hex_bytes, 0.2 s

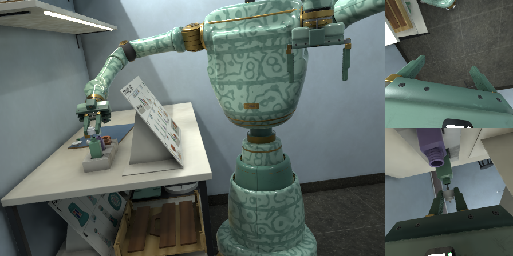R -367 239 939, 9 50 -86, 99 0 11, 25. L 298 113 730, 0 100 0, 91 0 -40, 110. Base. Camera 369, -3 28 96, 99 11 0

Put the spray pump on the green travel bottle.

869801840800800800FFF800800800800800800000800800800
